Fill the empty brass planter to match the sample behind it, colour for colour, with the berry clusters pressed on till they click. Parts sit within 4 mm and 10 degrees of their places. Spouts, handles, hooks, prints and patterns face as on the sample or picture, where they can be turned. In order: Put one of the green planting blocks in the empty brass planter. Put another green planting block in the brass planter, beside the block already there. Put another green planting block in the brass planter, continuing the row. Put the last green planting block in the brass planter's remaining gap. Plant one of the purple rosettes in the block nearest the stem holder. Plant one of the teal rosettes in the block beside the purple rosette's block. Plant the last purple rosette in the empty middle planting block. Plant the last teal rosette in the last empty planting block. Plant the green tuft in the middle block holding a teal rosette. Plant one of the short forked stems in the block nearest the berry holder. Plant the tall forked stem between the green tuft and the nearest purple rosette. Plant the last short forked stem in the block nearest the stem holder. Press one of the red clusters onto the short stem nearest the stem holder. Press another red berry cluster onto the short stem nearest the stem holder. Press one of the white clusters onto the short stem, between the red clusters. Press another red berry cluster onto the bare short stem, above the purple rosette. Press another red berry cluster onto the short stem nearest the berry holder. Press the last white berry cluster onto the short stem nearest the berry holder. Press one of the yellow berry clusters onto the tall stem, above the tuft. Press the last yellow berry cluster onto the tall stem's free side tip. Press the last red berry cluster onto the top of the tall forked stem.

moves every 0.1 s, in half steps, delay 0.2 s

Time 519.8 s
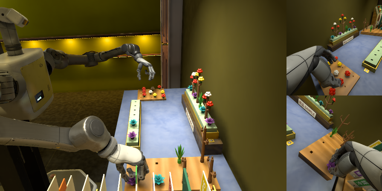C525 R485632376500600500599500512017t515532635i526563636m507566636r489543571e389542334 L498619575491591459409509540062t512488634i525411636m507410635r489456571e397595626

Rt501508498i499499499r500500497
Ri499498499r500500497
Rt500506499i500497499m500496499r500500497
Rr500500497
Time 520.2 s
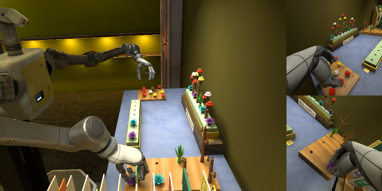C525 R485632376500600500599500512016t516533634i525563636m507567635r489544568e389542334 L498619575491591459409509540062t512488634i525411636m507410635r489456571e397595626

Rt500506499r500500497
R498498500
R498492500r500501498
R498482500
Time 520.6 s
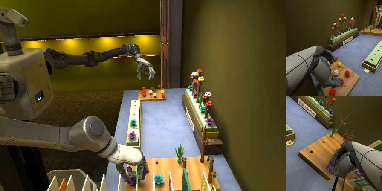C525 R485632376500600500599500512016t516533634i526563635m507567636r489544565e389542334 L498619575491591459409509540062t512488634i525411636m507410635r489456571e397595626

R498468500
R498458504
R498454520
R498456538
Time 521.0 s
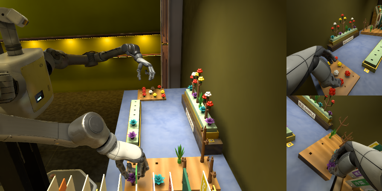C525 R485627376500600500599500512016t516533634i526563635m507567636r489545564e388541334 L498619575491591459409509540062t512488634i525411636m507410635r489456571e397595626

R498460566e526482512
R496462590e540478518
R496468604
R496472608
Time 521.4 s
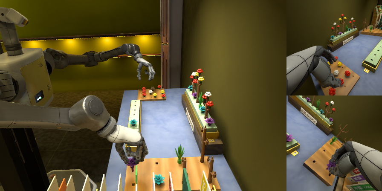C525 R484619387501600500599499512016t516533634i526563635m507567636r489545564e389538335 L498619575491591459409509540062t512488634i525411636m507410635r489456571e397595626

R496478608 L498498500
R498480610
R498482610e580484548
R496484612e582482556
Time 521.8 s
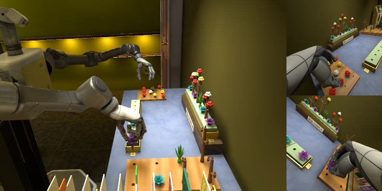C525 R484613409500600500599500512016t516533634i526563635m507567636r489545564e400535341 L498619575491591459409509540062t512488634i525411636m507410635r489456571e397595626

R496486610e580482562
R496490608
R496492608
R496492610
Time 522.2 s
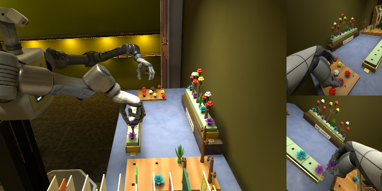C525 R484610436500600500599500512016t516533634i526563635m507567636r489545564e421531355 L498619575491591459409509540062t512488634i525411636m507410635r489456571e396595626

R496496610e574488590
R496498610e568488598
R496500610e562494600
R496502608e556502600
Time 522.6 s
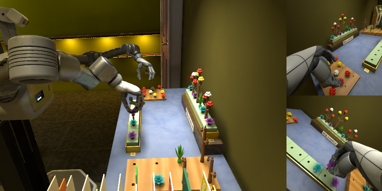C525 R483610459500600500599500512016t516533634i526563635m507567636r489545564e436528374 L498619576491591459409509540062t512488634i525411636m507410635r489456571e396595626

R496506608e552506602
R496510606e546510604
R496514602e540516602
R496518592e532520592
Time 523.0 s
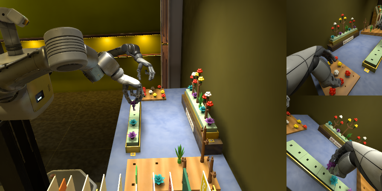C525 R483611483500600500599500512016t516533634i526563635m507567636r489545564e447528396 L498619576491591459409509540062t512488634i525411636m507410635r489456571e396595627

R496522572e524522574
R496524550e518526556
R498520526e512522532
R498516510e508518516
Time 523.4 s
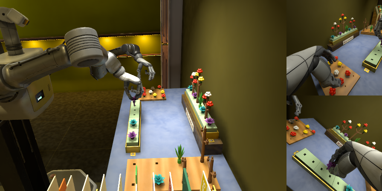C525 R482616499500600499599500512016t516533634i526563635m507567636r489545564e452532412 L498619576491591459409509540062t512488634i525411636m507410635r489456571e396595626

R498508502
R498504498
R498500498
Ri499498500m499495498r500501500
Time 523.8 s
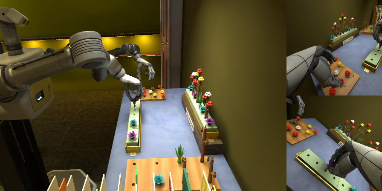C525 R483618501500600500599500512016t516533634i526563635m507567636r489545564e453534414 L498619575491591459409509540062t512488634i525411636m507410635r489456571e396595626

hold
hold
R498502496
R498508496
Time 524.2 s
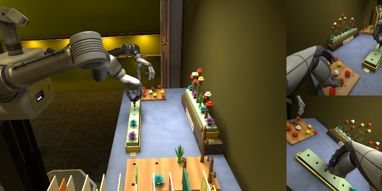C525 R483619501500600500599500512016t516533634i525563636m506567636r489545563e453534414 L498619576491591459409509540062t512488634i525411636m507410635r489456571e396595627

R496512494
R496514496
R498514496
R498514498
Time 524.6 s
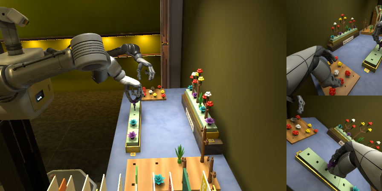C525 R482621500500600500599500512016t516533634i525563636m506567636r489546563e454536413 L498619576491591459409509540062t512488634i525411636m507410635r489456571e396595626

R498512498
R498510498
hold
hold
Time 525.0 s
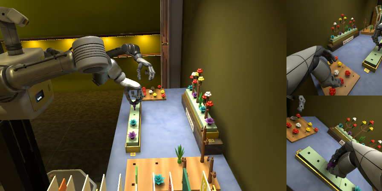C525 R482624500501600500599499513016t516533634i525563636m506567635r489546563e454538414 L498619576491591459409509540062t512488634i525411636m507410635r489456571e396595626

hold
R498504496t501507498i500497499
Rr500500499
R500508496500498502500m500495498
R500512496498498502500
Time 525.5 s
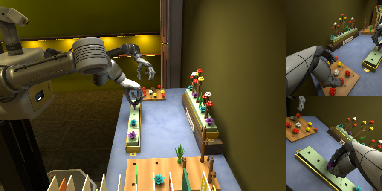C525 R482624500501600500599499513015t516533634i526563636m506567635r489546563e454539414 L498619576491591459409509540062t512488634i525411636m507410635r489456571e396595626

R500518496
R498522496r500500499
R498526496e504514506
R498526496
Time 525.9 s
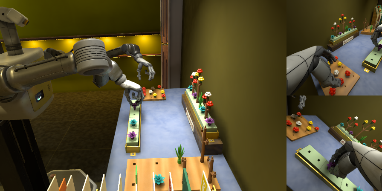C525 R483626500500600499599500514015t516533634i526563636m507566635r489546563e455540414 L498619576491591459409509540062t512488634i525411636m507410635r489456571e396595626

R498522496
R496522496
Rt501508498i499497499m500497499
hold
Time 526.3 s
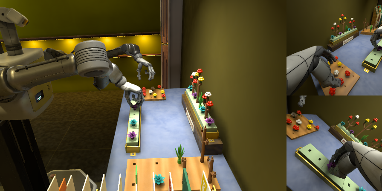C525 R483629500501600500599499513015t516532634i526562635m506566635r489545562e455542415 L498619576491591459409509540062t512488634i525411636m507410635r489456571e397595626

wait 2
R498518494t501511498i500496499m500496499
R498512494t502520494i499491497m500491497r500500501
R496508496t503531489i498486495m499486495
R496506496t502524492i498489496m499489496r500501500
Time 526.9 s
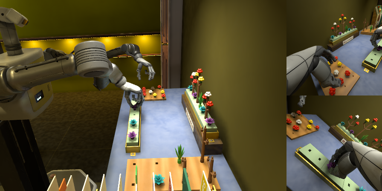C525 R483629500500600500599500513015t516532634i526562635m507566635r489545562e455542415 L498619576491591459409509540062t512488634i525411636m507410635r489456571e397595626

R496506496t501508498i499497499m500496498r500500499
Rt500498500i500501500m500500499
Ri500502500m500501499
Rt500498500m500501500
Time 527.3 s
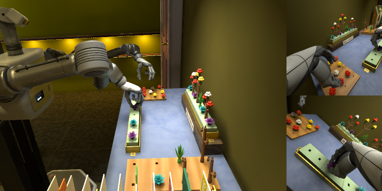C525 R483629500500600499599500513015t516532634i526562635m507566635r489546562e455541414 L498619576491591459409509540062t512488634i525411636m507410635r489456571e397595626

Rt500498500i500502500m500502500
Rt499496500i500504500m500504500
Rt499492500i500511500m500509500r500499503
Rt498489501i501517501m500510501r500499506
Rt498489501i500516501m500505501r500499506
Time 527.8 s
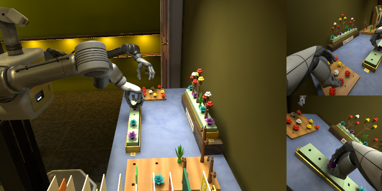C525 R483629500500600499599500513023t515530633i526567634m507571634r489545562e455542414 L498619576491591459409509540062t512488634i525411636m507410635r489456571e397595626

Ri499508500r500499506
Rt500502500i499498500
Rt501505500i500495500
Rt501505500r500500501
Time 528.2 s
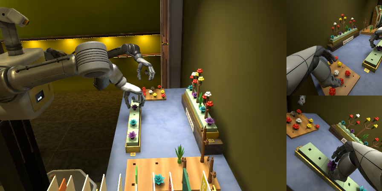C525 R483630500500600499599500513043t513519634i525581635m507576635r490544570e455542414 L498619576491591459409509540062t512488634i525411636m507410635r489456571e396595627

hold
R498496498
R498492498
R498486496
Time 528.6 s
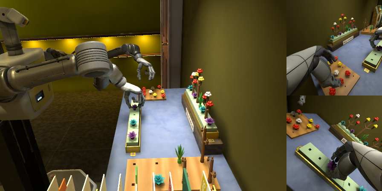C525 R483630500500600499599500513035t514525634i526576635m507576635r489544571e455542414 L498619576491591459409509540062t512488634i525411636m507410635r489456571e396595627

R500478492
R502470482t500498500i500502500m500502500
R506472454
R512478426t500499500e484484432
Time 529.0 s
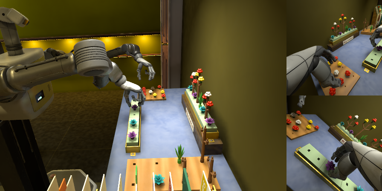C525 R483626499500600499599500513035t514525634i526576635m507576635r489544571e455540414 L498619576491590458409509540062t512488634i525411636m507410635r489456571e396595627

R516484402e476484412
R518488392e470490404
R518492388e464496402
R520492388e458496402
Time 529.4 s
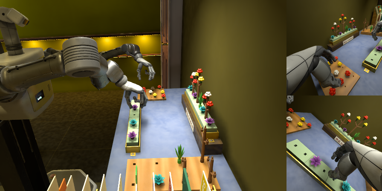C525 R486622480500600499599500514039t514523634i526578635m507578635r489544571e449536394 L498619575491590458409509540062t512488634i525411636m507410635r489456571e396595626

R520496388500500500500e454500408
R520496388e450500412
R518498388e448502418
R518498388e446502424
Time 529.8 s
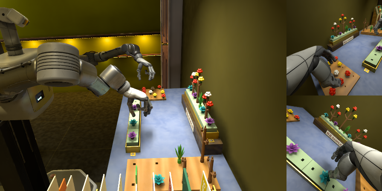C525 R491621460500600500599500514039t514523634i526578635m507578635r489544571e442535379 L498619576491590458409509540062t512488634i525411636m507410635r489456571e396595627

R520500386500502500500e444502430
R520498388e444504438
R520500388e444502444
R520502388e446502450
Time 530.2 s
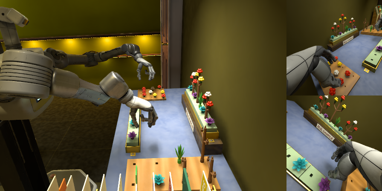C525 R496621433500600500599500513039t514523634i526578635m507578635r489544571e427536359 L498619576491590458409509540062t512488634i525411636m507410635r489456571e396595627

R518502388e450504458
R518502388e452500464
R520504388
R520504390
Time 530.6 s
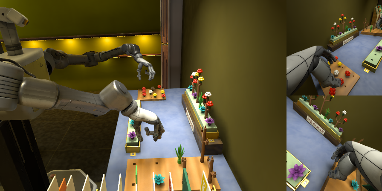C525 R500622410500600500599500513039t514523634i526578635m507578635r489544571e415536349 L498619575491590458409509540062t512488634i525411636m507410635r489456571e396595627

R518508390
R516508394e478500486
R516508408e486498492
R512508428500502498500e496500498
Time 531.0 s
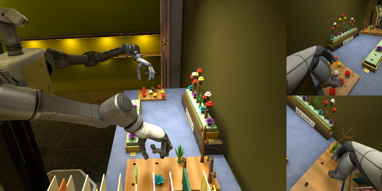C525 R504623389500600500599500513039t514523634i526578635m507578635r489544571e409537344 L498619575491591459409509540062t512488634i525411636m507410635r489456571e396595627

R506508452e500502500
R504506474e502504500
R500504490500500500500
hold
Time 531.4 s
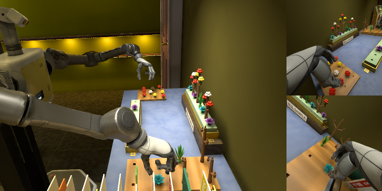C525 R507625376500600501599500512039t514523634i526578635m507578635r489544571e406536343 L498619575491591459409509540062t512488634i525411636m507410635r489456571e396595626

R498500500
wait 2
R498498500
hold
R496504502
R494512502
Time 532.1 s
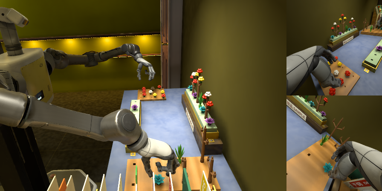C525 R507626375500600501599500513039t514523634i526578635m507578635r489544571e406537343 L498619575491591459409509540062t512488634i525411636m507410635r489456571e396595626

R494520502
R496524502
R496520500
R498512500
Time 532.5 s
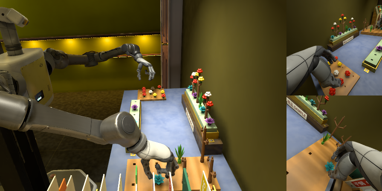C525 R506630376500600501599500513039t514523634i526578635m507578635r489544571e407539342 L498619575491591459409509540062t512488634i525411636m507410635r489456571e396595626

hold
hold
hold
Rt501504500i500497500m500496500
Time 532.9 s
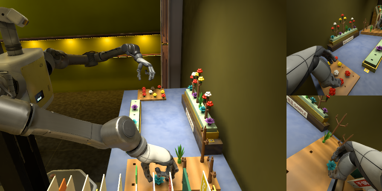C525 R506632376500600501599500513039t514523634i526578635m507578635r489544571e407540342 L498619575491591459409509540062t512488634i525411636m507410635r489456571e396595626

Rt501505500i500495500m500495500
Rt501505500m500495500
Rt501504500i500495500m500495500
Rt501504500i500495500m500495500
Rt501504500i500495500m500495500
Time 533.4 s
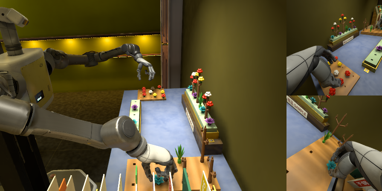C525 R506632376500600501599500513028t515529634i526573635m507573635r489544571e407540342 L498619575491591459409509540062t512488634i525411636m507410635r489456571e396595626

Rt501504500i500495500m500495500
Rt501504500i500495500m500495500
Rt500499500i500495500m500499500
Ri500495500m500500499
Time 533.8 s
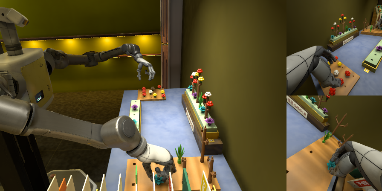C525 R506632376500600501599500513018t516533634i526567635m507567636r489544571e407540342 L498619575491591459409509540062t512488634i525411636m507410635r489456571e396595626

Rt500503500i500499500m500498499
Rt501509498i500499499m500496499r500500499 L498498500
Rt501508498i500500499r500500497
hold
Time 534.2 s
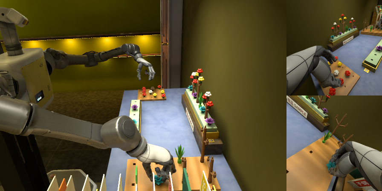C525 R506632376500600501599500513017t516532635i526564636m507567636r489544571e407540342 L498619575491591459409509540062t512488634i525411636m507410635r489456571e396595626

Ri499498499r500500497
Rt500505499r500501497
Rm500495498
R498496500
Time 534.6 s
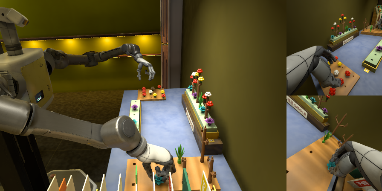C525 R506632376500600501599500513016t516533634i526564635m507567636r489544567e407540342 L498619575491591459409509540062t512488634i525411636m507410635r489456571e396595626

R496488500
R496474500
R498462502
R496456512
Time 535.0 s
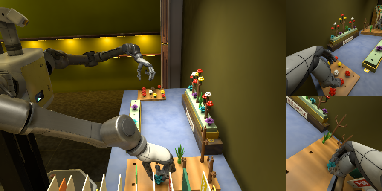C525 R506630376500600501599500513016t516533634i525564635m507567636r489545566e407540342 L498619575491591459409509540062t512488634i525411636m507410635r489456571e396595626

R494454532
R490458560
R486464584t500506499r500500499e520480518
R482468602t501507499i500498500m499495498
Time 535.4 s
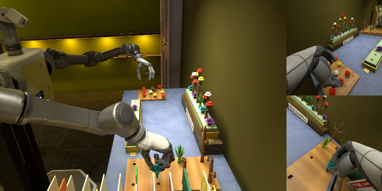C525 R505621380500600501599500512016t516533634i525564635m507567636r489545566e405536342 L498619575491591459409509540062t512488634i525411636m507410635r489456571e396595627

R482472608t501507498
R482478610t501507498r500501499
R480482610t500506498e548486538
R480484612
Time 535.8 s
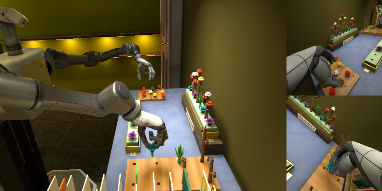C525 R502615401500600500599500512016t516534634i526564635m506567636r489545565e409533346 L498619576491591459409509540062t512488634i525411636m507410635r489456571e396595626

R482484612
R480486612
R480488610e560486564
R480490610
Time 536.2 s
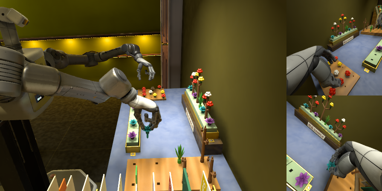C525 R498612425500600500599500512016t516533634i526564635m506567636r489546564e419530354 L498619576491591459409509540062t512488634i525411636m507410635r489456571e396595626

R482490612
R482492610
R480492610e554488584
R480494610e550484592
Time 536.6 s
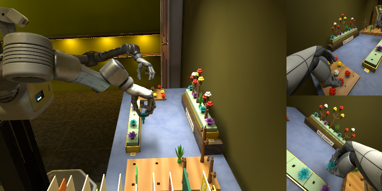C525 R494610452500600500599500512016t516533634i526564635m506567636r489546564e434527371 L498619576491591459409509540062t512488634i525411636m507410635r489456571e396595627

R480494610
R482498610t500506499
R480500608t500506499
R480502610t500506499m500494498e534500606
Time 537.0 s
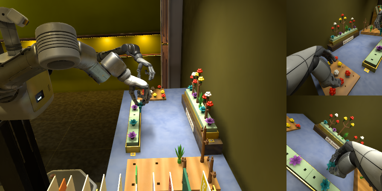C525 R490610476500600500599500512016t516533634i526564635m506567636r489546564e444525391 L498619576491591459409509540062t512488634i525411636m507410635r489456571e396595627

R480502610t500506498e528502610
R480504610t500507498m500495498e522506610
R482508608t500507498
R482512604t500507499
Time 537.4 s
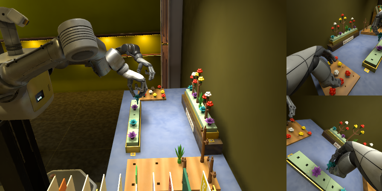C525 R487610497500600500599500512016t516533634i526564635m506567636r489546564e449525408 L498619576491591459409509540062t512488634i525411636m507410635r489456571e396595626

R482516598t500506499
R484520582t500507498e504522588
R488522562t500507498
R490520540t500506498
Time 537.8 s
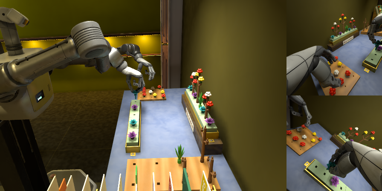C525 R484614520500600500599500512016t516533634i526564635m507567636r489546564e451529433 L498619576491591459409509540062t512488634i525411636m507410635r489456571e396595626

R494516520t500506499
R498512506t500506499
Rt500507499
R498502498t500507498
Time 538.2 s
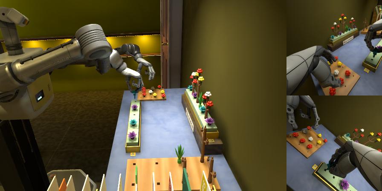C525 R483618526500600500599500512016t516533634i526564635m507567636r489546564e452532439 L498619576491591459409509540062t512488634i525411636m507410635r489456571e396595626

Rt499507498
Rt499506498
Rt499506498
Rt499506498
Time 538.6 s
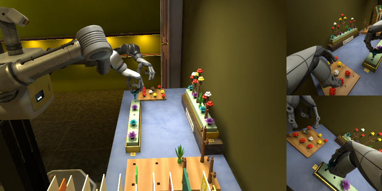C525 R483619527500600501599500513016t516533634i526564635m507567636r489546564e452533440 L498619576491591459409509540062t512488634i525411636m507410635r489456571e396595626

Rt499506499
Rt499506499
R498502496t499507499
R498506496t499507498
